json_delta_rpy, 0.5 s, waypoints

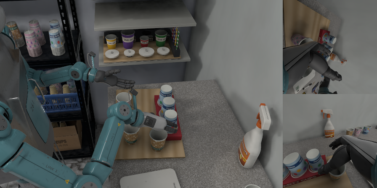R 575 -123 1055, 53 44 -73, 64 -77 0, 88, tips 15 -4 125, 21 98 126, 4 99 126. L 489 107 1135, 60 -67 43, -58 0 81, 88, tips 15 5 124, 21 -98 125, 4 -98 125. Base. Camera 263 -728 1812, 25 70 -67, 94 -33 1

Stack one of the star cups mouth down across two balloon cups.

{"right": {"position": {"x": -48.1, "y": -36.9, "z": -14.6}, "rotation": {"roll": 0.2, "pitch": -0.2, "yaw": -3.5}, "thumb": {"thumb_x": 0.1, "thumb_y": 0.1, "thumb_z": 0.0}, "index": {"index_x": -0.1, "index_y": -0.2, "index_z": 0.3}, "middle": {"middle_x": 0.1, "middle_y": 0.5, "middle_z": -0.1}}, "left": {"position": {"x": -0.3, "y": -0.1, "z": -0.3}, "thumb": {"thumb_x": 0.1, "thumb_y": -0.1, "thumb_z": 0.0}, "index": {"index_x": -0.1, "index_y": -0.2, "index_z": 0.0}, "middle": {"middle_x": 0.1, "middle_y": 0.5, "middle_z": -0.1}}}
